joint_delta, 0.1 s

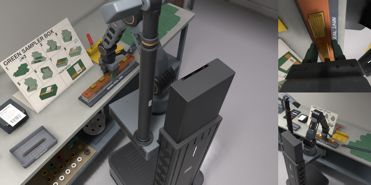R joints -13 20 134 0 26 -93, 370 70 59, -1 0 -100, -96 -28 1, 44. Torso joints 490. Base. Camera -544 569 1168, 50 -38 -77, -59 -81 2

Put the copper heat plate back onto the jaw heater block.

R500491500500510500495 B500500500
